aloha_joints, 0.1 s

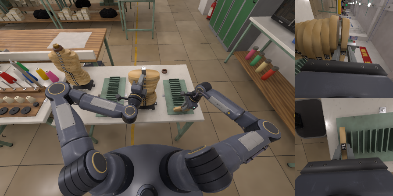R joints 68 81 79 102 92 -80 -57, 445 -276 59, 0 26 -97, 100 0 0, 16. L joints 26 74 64 135 -1 -90 10, 490 9 321, 96 -26 0, 0 0 100, 22. Torso joints 535. Base. Camera 44 -3 789, 56 -2 -83, -3 -100 0
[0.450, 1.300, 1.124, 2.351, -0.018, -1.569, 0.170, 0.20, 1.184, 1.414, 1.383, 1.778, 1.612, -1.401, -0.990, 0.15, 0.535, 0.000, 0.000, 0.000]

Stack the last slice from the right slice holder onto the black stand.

[0.454, 1.297, 1.125, 2.374, -0.016, -1.587, 0.172, 0.20, 1.182, 1.394, 1.400, 1.786, 1.634, -1.413, -0.983, 0.00, 0.535, 0.000, 0.000, 0.000]
